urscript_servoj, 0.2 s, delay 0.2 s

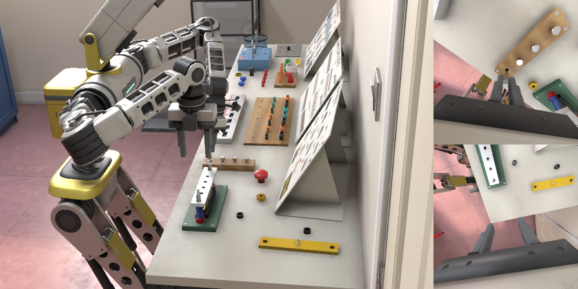R joints 119 65 -93 111 -70 107 -42, 369 -290 290, 0 0 -100, 100 2 0, 51. L joints 103 49 -118 127 -84 68 -75, 305 156 73, -15 -9 -98, 52 -86 0, 13. Torso joints 384. Base. Camera 709 -1606 986, -19 87 -45, 98 19 -5
servoj([2.0756, 1.1353, -1.6153, 1.9412, -1.2151, 1.8750, -0.7377]) # right
rq_move(137) # right
servoj([1.7972, 0.8502, -2.0563, 2.2235, -1.4642, 1.1844, -1.3134]) # left
rq_move(225) # left
set_torso([0.384])
set_base([0.000, 0.000, 0.0000])

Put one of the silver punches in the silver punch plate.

servoj([2.0751, 1.1367, -1.6154, 1.9414, -1.2154, 1.8747, -0.7387]) # right
servoj([1.9006, 0.8526, -1.9548, 2.2404, -1.3118, 1.2792, -1.2493]) # left
rq_move(254) # left
